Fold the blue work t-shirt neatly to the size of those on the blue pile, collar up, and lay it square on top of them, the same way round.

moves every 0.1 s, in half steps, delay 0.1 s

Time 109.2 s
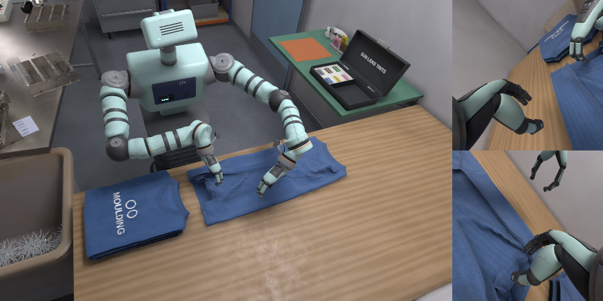C549 R501727415499600500551501414046t513510604i518569605m504568605e415685414 L545708389492599493571511570041t513487604i518434605m504434605e563679478

R565500513498502498500
R563504513498504498500
R560506516
R554508517500502498500
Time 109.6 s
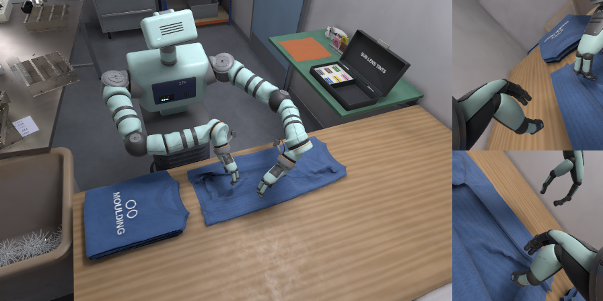C549 R516728417499600500549500413046t513510604i518569605m504568605e430685420 L545708389492599493571511570041t513487604i518434605m504434605e563679478

R548510516500502498500
R541510513500502498500
R522504508
R505498505
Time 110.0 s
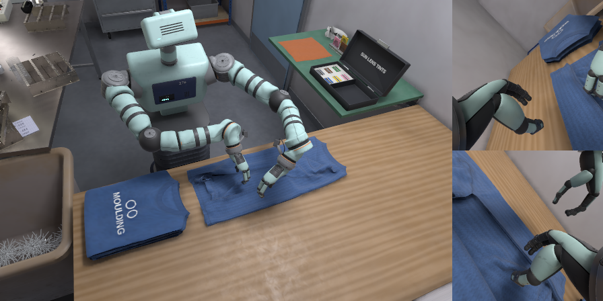C549 R526731420499600500548501412046t513510604i518569605m504568605e440686427 L545708389492599493571511570041t513487604i518434605m504434605e563679478

hold
hold
R490516500500504498500
R484534501500506498500
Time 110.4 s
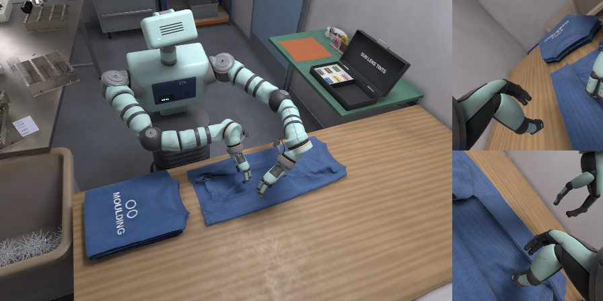C549 R526731421500600500548500412046t513510604i518569605m504568605e441686428 L545708389492599493571511570041t513487604i518434605m504434605e563679478

R478536500500506500500
R475530496498504500500
R469524495500504500500
R466518492
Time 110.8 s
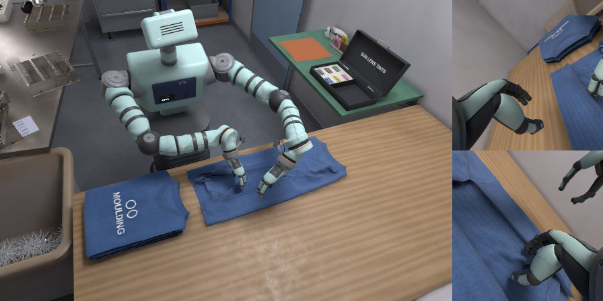C549 R522739420500600499544499410046t513510604i518569605m504568605e438691427 L545708389492599493571511570041t513487604i518434605m504434605e563679478

R464512490500502500500
R462504491
R461500489
R461498489e468496481
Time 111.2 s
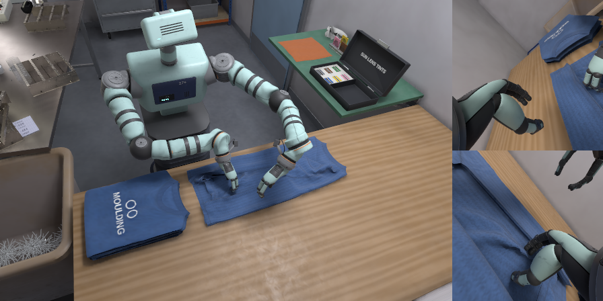C549 R514742417501600500543499410046t513510604i518569605m504568605e431693423 L545708389492599493571511570041t513487604i518434605m504434605e563679478

R461496489
R461496487500500500500
R461498487
R459498487
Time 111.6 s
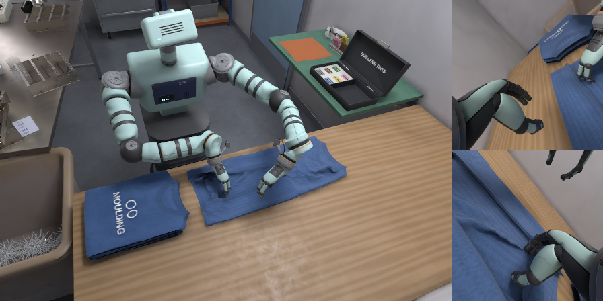C549 R506742414501600499543499410046t513510604i518569605m504568605e424693419 L545708389492599493571511570041t513487604i518434605m504434605e563679478

R459496487500498500500
R461496487
R461496489
R461496489500498500500
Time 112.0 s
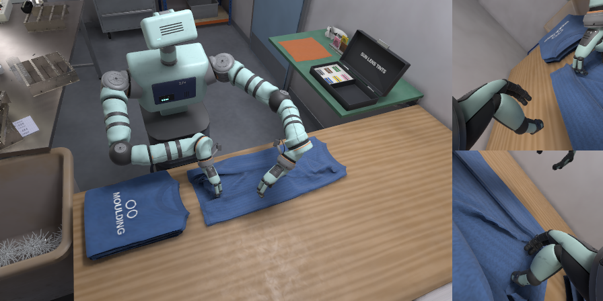C549 R498742411501600499544499410046t513510604i518569605m504568605e415693416 L545708389492599493571511570041t513487604i518434605m504434605e563679478

R461498489
R461498489500498502500
R463496488
R463496488500498500500
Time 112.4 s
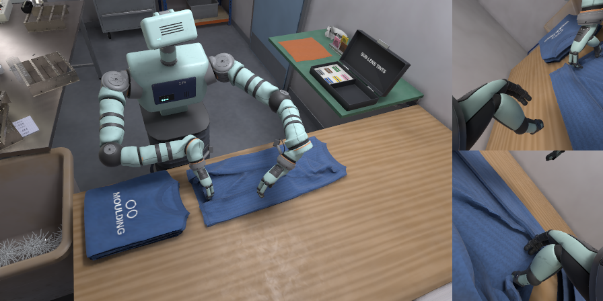C549 R490742408500600499545499411046t513510604i518569605m504568605e406693414 L545708389492599493571511570041t513487604i518434605m504434605e563679478

R466498490500496500500
R466498492
R466492492500498500500
R466484492500496500500
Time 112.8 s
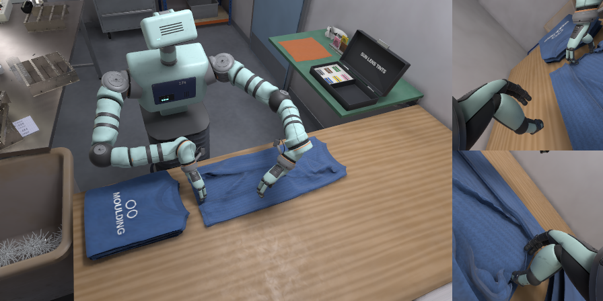C549 R483742406500600499547499412046t513510604i518569605m504568605e398693413 L545708389492599493571511570041t513487604i518434605m504434605e563679478

R473476497500492500500
R482468503500490500500e479474496
R488458512500484500500
R492450522500478500500
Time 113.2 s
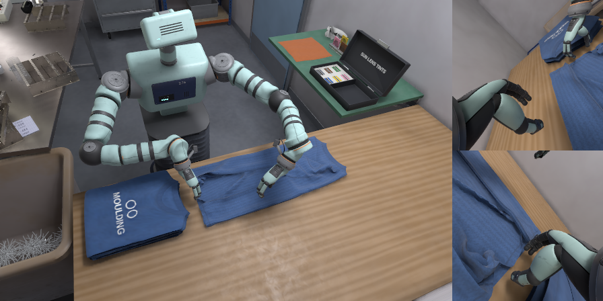C549 R478736406501600499553499415046t513510604i518569605m504568605e391689413 L545708389492599493571511570041t513487604i518434605m504434605e563679478

R493444528500472500500
R493442530500470500500
R495460519500480500500
R497486509
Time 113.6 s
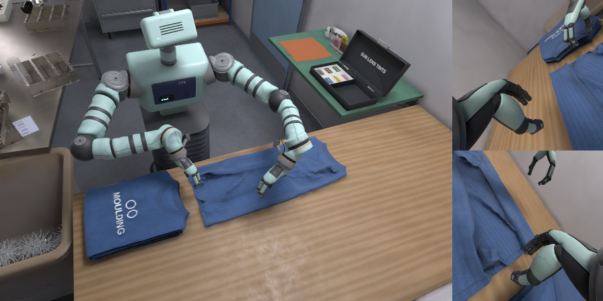C549 R476725411501600499569499428046t513510604i518569605m504568605e387682412 L545708389492599493571511570041t513487604i518434605m504434605e563679478

R498496502
hold
Rt500499500i500501500m500501500 L496496503t500503500i500497500m500497500
R501496506500494500500 L484498501502502498500
R502496512500488500500 L469502499502506498500t500503500m500497500
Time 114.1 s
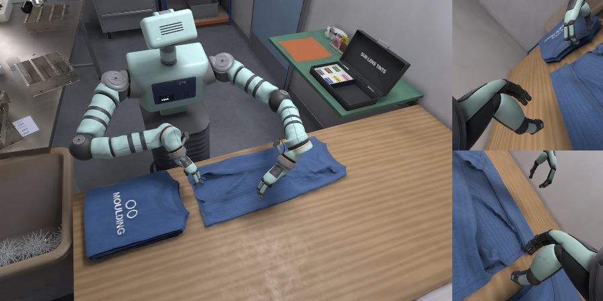C549 R476725411501600499570499428046t513510604i518569605m504568605e386681412 L545708389492599493571511570041t513487604i518433605m504434605e563679478

R502498514500484502500 L459504499502508498500
R504498513502482502500 L455506498502506498500
R505496515502480500500 L453508496502506498500
R505496517500478500500 L449510497502510498500
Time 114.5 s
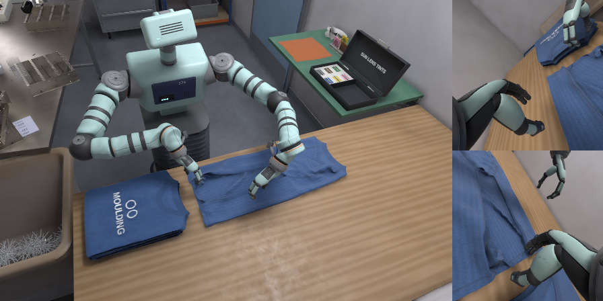C549 R477725414500600500578500437047t513510604i518569605m504569605e386681412 L537710388494600495574508567046t513490604i518431605m504431605e561680476

R505496517500478500500 L445512498502510498500
R505498515500478500500 L442516496501510496500e478502478
R505498515500476500500 L442518496501510496500
R505496515502474500500 L440520496504510497500
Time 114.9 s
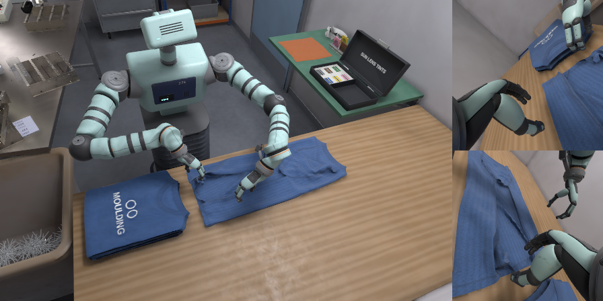C549 R479725417500600500587500451047t513510604i518569605m504569605e386682412 L526714387496600497579505561046t513490604i518431605m504431605e557681472

R506498513502476500500 L439522499504512497500
R506502513500476500500 L437524499502512498500
R506506513500474500500 L435528498500512498500
R506512511500474500500 L437532497502514498500
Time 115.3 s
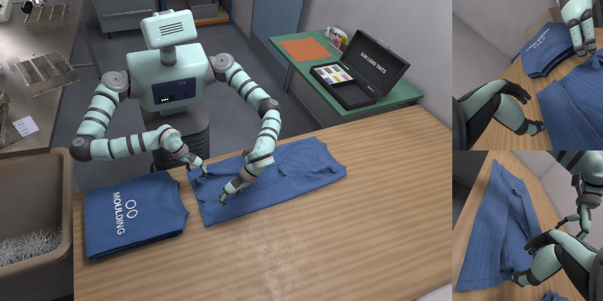C549 R480725420500600500595501468047t513510604i518569605m504569605e386683412 L512719386498600499584502554046t513490604i518431605m504431605e551683467

R506516509500478500500 L443534498502514498500
R504518509500480500500 L451534499500510498500
R503520508500484498500 L464534500500506498500
R501522506500490498500 L478532502
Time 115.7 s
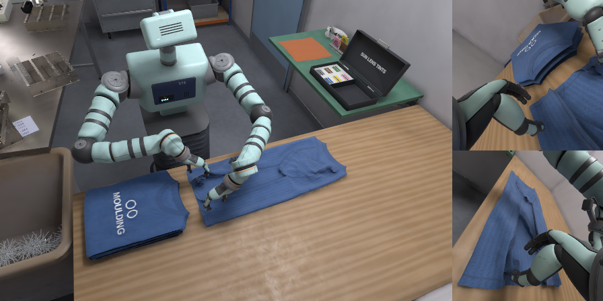C549 R481729421499600500599501486047t513510604i518569605m504569605e386687413 L500727385500600500589500546046t513490604i518431605m504431605e543687463

R499524504500494500500 L488530502500502500500
R499524504500494500500 L494530503
R501526504500496500500 L494528503
R500526502500498500500 L496526503
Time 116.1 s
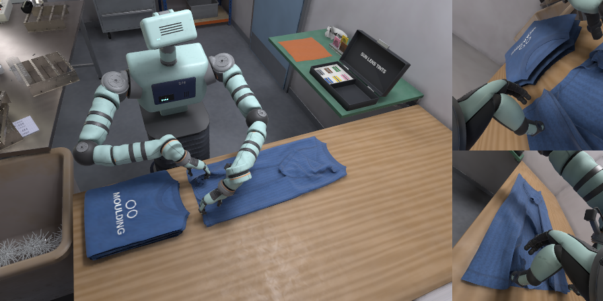C549 R482735422500600500600500492047t513510604i518569605m504569605e386691413 L496735385500600500590500544046t513490604i518431605m504431605e540691462

R498524502 L499522504
R499520504 L501518504
R501510504 L500510502
hold
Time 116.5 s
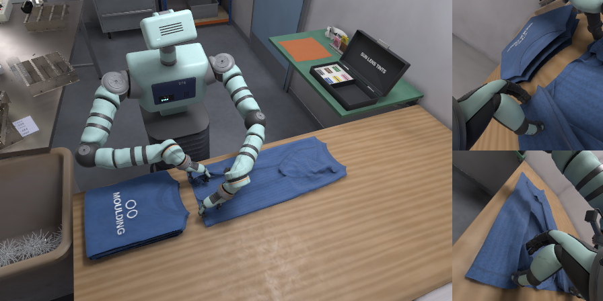C549 R482741422500600501600500493047t513510604i518569605m504569605e385695414 L496741385500600500590500544046t513490604i518431605m504431605e539694463

hold
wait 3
L501496504
R500498502 L503496504
hold
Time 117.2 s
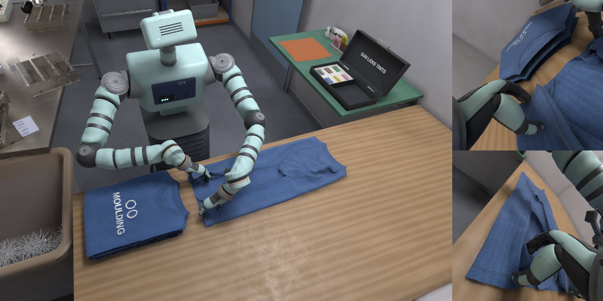C549 R482741422500600501600500493047t513510604i518569605m504569605e386695415 L496741385500600500590500544047t513490604i518431605m504431605e538694463

hold
R500496502
R500498502 L499498504
R500506502 L499504504
R500512502 L500512502
R500510502 L500512502
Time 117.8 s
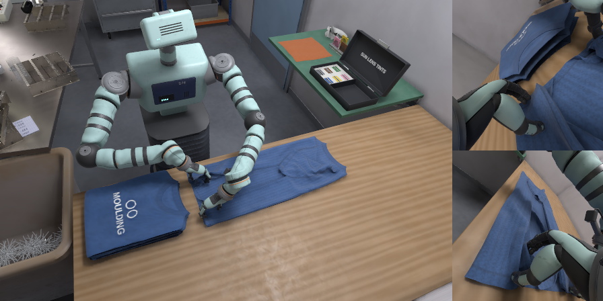C549 R482742422500600501600500493047t513510604i518569605m504569605e386696415 L496742385500600500590500544047t513490604i518431605m504431605e538695463

R498508502 L501508504i500499501
hold
Ri500500501 L500506502m500499501
Rt500499501m500500501
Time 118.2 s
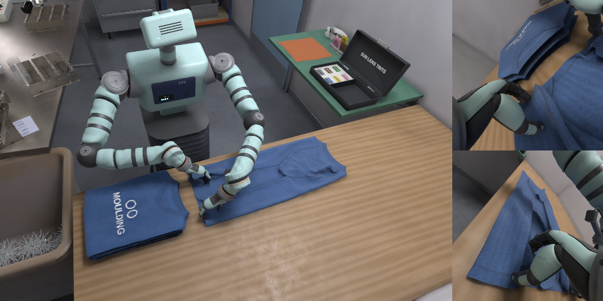C549 R482743422500600500600500493047t513510604i518570605m504569605e386696415 L496743385500600500590500544046t513490604i517431605m504431605e538695463

Ri500499501 Lt500501500
Rt500499501 Lt500501501
L500504502i501498500
Rt500498500 Lm500498501
R500506500
hold
Ri500500499
Rm500502500
Lt500501499
Ri501501500
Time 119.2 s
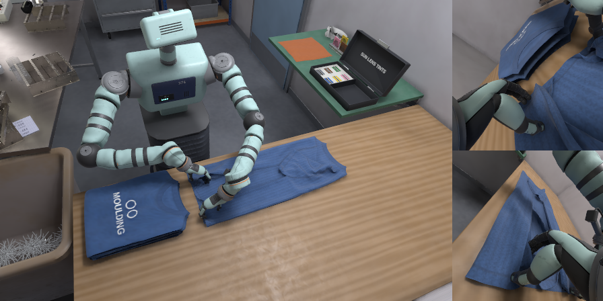C549 R482743422500600500600500493047t513509605i518569605m504569605e386696415 L496742385500600500590500544047t513490605i518431605m504431605e538695463

Rt500501500i500497501m500498501 Lt500500499i500502500m500502501
R500504502t500504500i500495501m500496501 L503504504t500495500i500505500m500505500
R502506502t500505500i500495500m500495500
R502506502i500495500m500495500 L505506505t500495500i500505500m500505500
R502506502t500504500i500495500m500495500 L507506505t500495500i500505500m500505500
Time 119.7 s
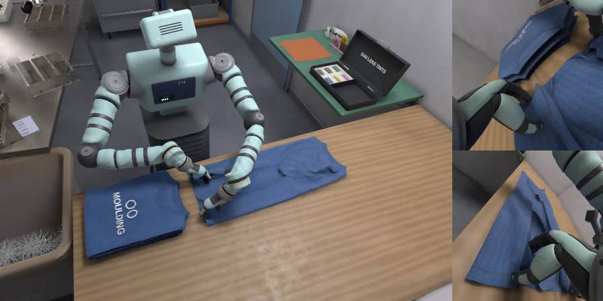C549 R483743422500600500600500493043t513511605i518566606m504566605e386696415 L496742385500600500590500544041t512488604i518434605m504434605e538695463

R504504501t500504500i500495500m500495500 L507504505i500505500m500505500
Rt500505500i500494500m500495500 Lt500496500i500505500m500505500
R502506500i500494500m500495500 L505506503t500496500i500505500m500505500
R504506499t500505500i500494500m500495500 L507506505t500496500i500506500m500505500
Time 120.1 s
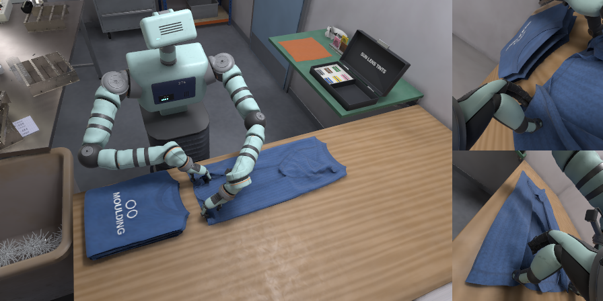C549 R483743422500600500600500493036t512513605i518562606m504561605e387696415 L497742385500600500590500544034t512485604i518438606m504439605e539695463

Rt500505500i500493500m500495500 L507506505t500496500i500506500
R502506502t500506500i500493500m500495500 Lt500496500i500506500m500504500
R504506501t501506500i500493500m500495500 L505506503t500496500i500507499m500504500
R504506499t501506500i500492500m500495500 L507506505t500495500i500507499m500504500
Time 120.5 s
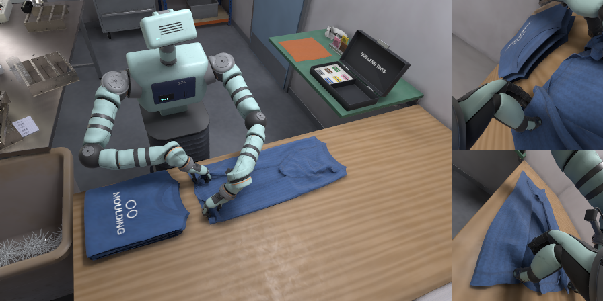C549 R484743422500600500600500493027t512517605i518556606m504556605e388697415 L498742386500600500590500544026t512482604i518442606m504443605e539695463

R502506500t501507500i500492499m500495500 L507506505t500495500i500507500m500504501
R502506502t500507500i500496499m500495500 L507506505t500495500i500505500m500504501
R502506502t500507500m500494500 Lt500495500i500506500m500504500
R504506501t500508499m500494499 L505506505t500495500i500507500m500505500
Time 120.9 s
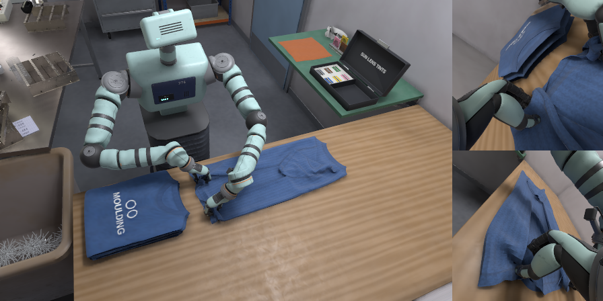C549 R485743422500600500600500493016t512522605i518551606m504550606e389697415 L499742386500600500590500544017t513478605i518448606m504447605e540696464

Rt501509499m500494500 L507506505t500494500i500507500m500505500
R504506499t501504499m500494500 L509506504t500493500i500508499m500505500
Rm500494500 Lt500493500i500503499m500506500
Rt501504499i500499500m500499499 Lt500492499m500506499
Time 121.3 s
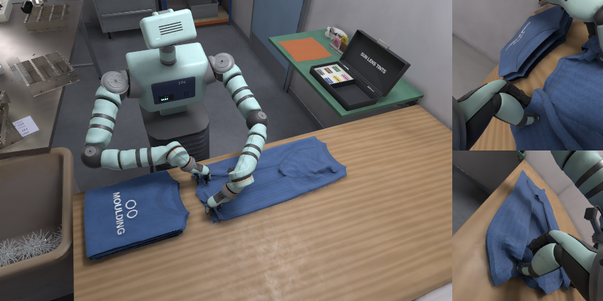C549 R486743422500600500600500493009t512526605i518550605m504544606e390697415 L499742387500600500590500544010t513475606i518452607m504451606e541696464

Rt502518495i499491497m500496497 Lt500495499i500503499m500502499
Rt504531486i499482492m501492494 Lt501481494i499515495m500506497
Rt506537479i499478488m501488493 Lt503468485i498524489m500510494
Lt505460477i496530484m501514493
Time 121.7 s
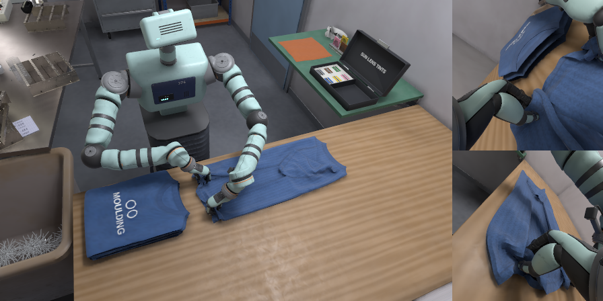C549 R486743422500600500600500493002t512531604i517547604m504544605e390697415 L500742387500600500590500544006t513472605i519454606m503453605e541696464

Ri499479489m500487493
Rt506534480 Li497527485
Rm502486493 Lt506460477i497527485
Ri499478488 Li496528484m502512493
hold
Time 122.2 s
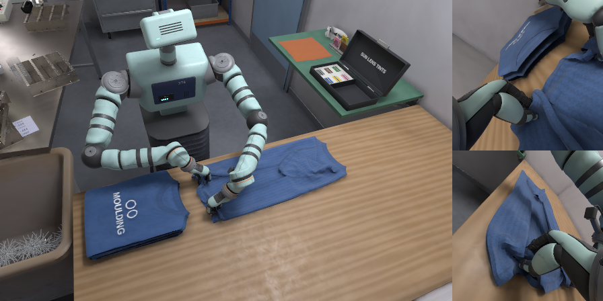C549 R486743422500600500600500493001t512532604i518547605m503544605e390697415 L500742387500600500590500544003t512472605i518456606m502456605e541696465

R500502500t506535480 L500504502
R500492500500498502500 L500494502500500500500
R500480502 L503484504498500502500
R503470504500500502500t507535479i499477488m502485492 L505472503497500505500
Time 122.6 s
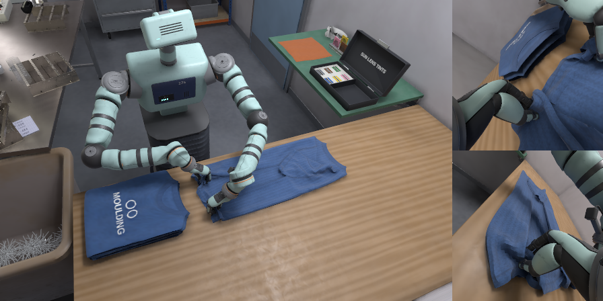C549 R486742422499600501600501494001t511532604i517546604m502545606e390696414 L500742387500600500590500544003t513472605i518457606m505456604e542695465

R505462505498500502500 L507464507497500505500
R507460507499500504500 L508462509497500505500
R509462506501500504500m501484491 L507464507497500507500
R511464504501500504500 L511466506497500507500
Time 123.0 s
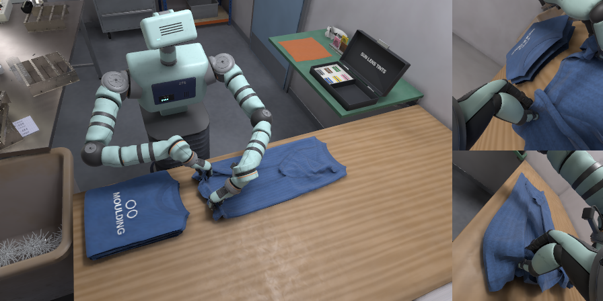C549 R488735423497600500600503494001t512532604i518546605m504545606e392691413 L502735387496600498589505545003t513472605i518457606m505456604e545694466

R511468506501500506500 L511470506497500507500
R511474506501500506500 L511474506497500507500
R509480506 L507480507
Rt506536478 L503488506
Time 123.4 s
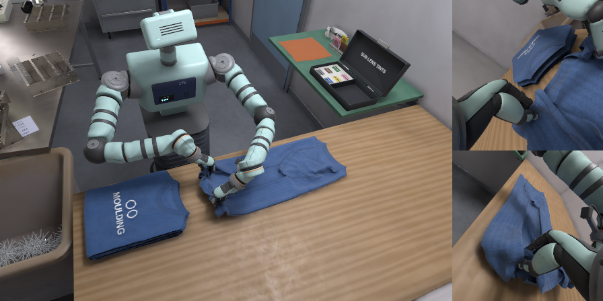C549 R490729423493600501600507494001t512531604i518546605m502544606e397685412 L504729388491600496589510544003t513472605i518456606m505456604e548692468

hold
R498498500
hold
hold
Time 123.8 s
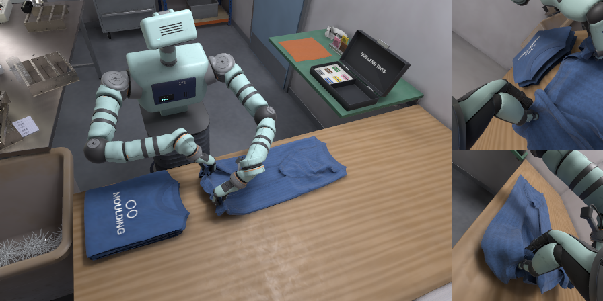C549 R490728424493600501600507494001t512531604i518546605m502544606e398684412 L504728388491600496589510544003t513472605i518456606m505456604e549692468

hold
L498498502
hold
hold
L498498502
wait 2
R507484505499498504500 L505484505499500504500
R516470509499498506500 L514470508495500507500
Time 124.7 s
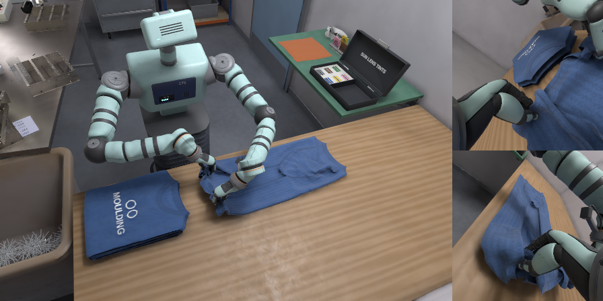C549 R490728424493600501600507494001t512531604i518546605m502544606e398684412 L504728388491599496589510544003t513472605i518456606m505456604e549692468

R523460512499498508500 L522460510494500509500
R527454513500498510500 L526454512494500513500
R531450515500496510500 L529450513494500513500
R533450516500496512500 L533450514492500514500
